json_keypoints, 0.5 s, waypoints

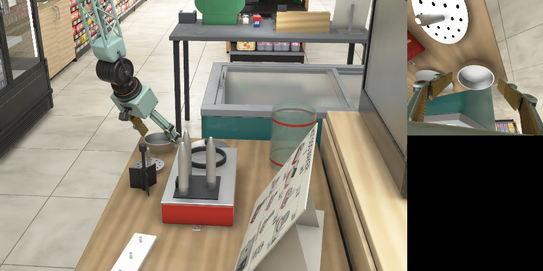R 754 -478 42, 44 -29 -85, 55 83 0, 140. Camera -834 -767 774, 91 8 -41, 8 -100 -1
{"arm": {"points": [700.9, -442.5, 144.1, 709.8, -544.3, 42.3, 798.4, -410.8, 42.6]}}

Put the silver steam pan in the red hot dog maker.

{"arm": {"points": [701.1, -442.6, 143.3, 724.6, -522.4, 41.6, 784.0, -432.9, 41.8]}}
